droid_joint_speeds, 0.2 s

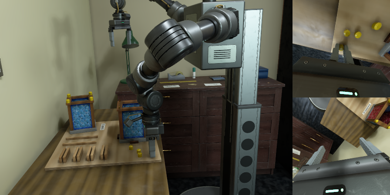R joints 135 27 -116 113 -71 35 -142, 466 -203 396, 0 0 -100, 71 71 0, 110. L joints 85 53 -125 122 -57 -22 -26, 359 352 27, 0 0 -100, 1 -100 0, 15. Torso joints 791. Base. Camera 414 1244 488, -5 -96 -27, -100 6 -5

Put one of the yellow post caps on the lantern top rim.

[0.00, 0.00, 0.00, 0.01, 0.00, 0.00, 0.00, 0.00, 0.12, 0.04, 0.02, 0.12, -0.12, 0.06, 0.10, 0.91, 0.000, 0.000, 0.000, 0.00]
